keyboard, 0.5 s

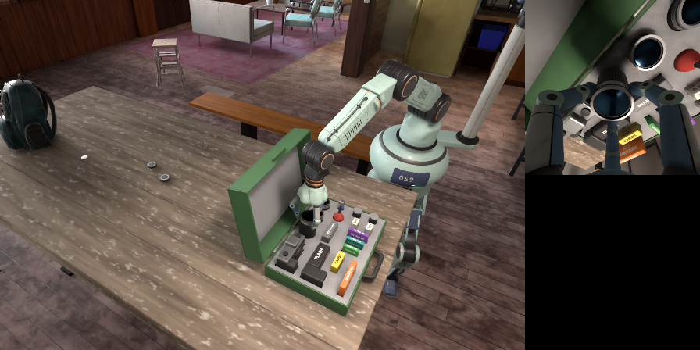R 166 805 830, -1 100 0, 96 1 -28, 52, tips 0 -33 146, 29 16 146, -30 17 146. Base. Camera 921, 1 60 80, 100 -1 0

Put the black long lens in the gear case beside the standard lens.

> f13 x15
